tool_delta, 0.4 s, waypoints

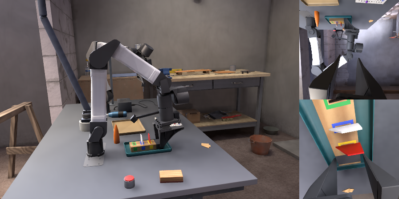R 29 380 866, 11 99 2, -22 0 97, 65. L -16 176 1187, 18 37 -91, 98 -19 11, 41. Camera 404, -1 23 97, 100 3 0

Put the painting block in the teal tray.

R494500458500500500500 L500500500500500500500
